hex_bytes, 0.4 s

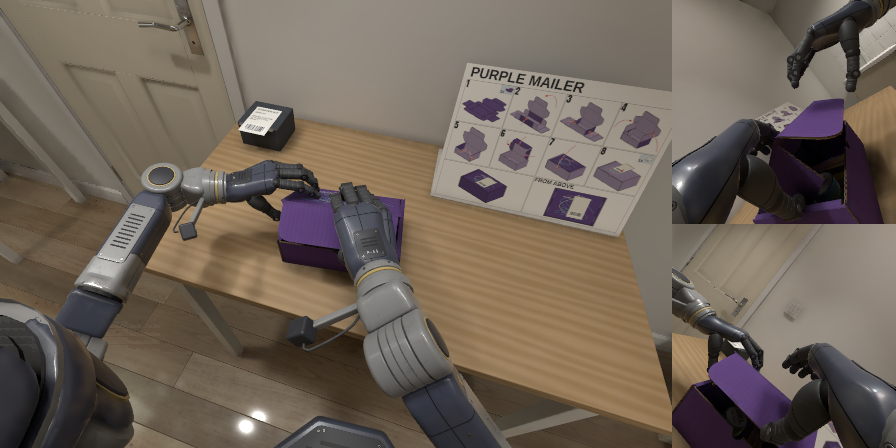R 10 414 315, -14 74 66, -16 -67 72, 80, tips 15 -1 125, 21 95 126, 4 95 125, -13 95 122, -28 95 107. L -73 484 425, 70 71 9, -70 71 -11, 71, tips 15 -6 123, 21 -92 126, 4 -92 125, -12 -93 121, -28 -94 107. Base. Head 12 52. Camera 1384, 0 79 62, 100 0 0

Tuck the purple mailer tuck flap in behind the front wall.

7A280099A8027EF8162848008008008008008008008008008008008008008008007FE8077FC80782280A18D800800800800800800800800800800800800800800800800800800800800
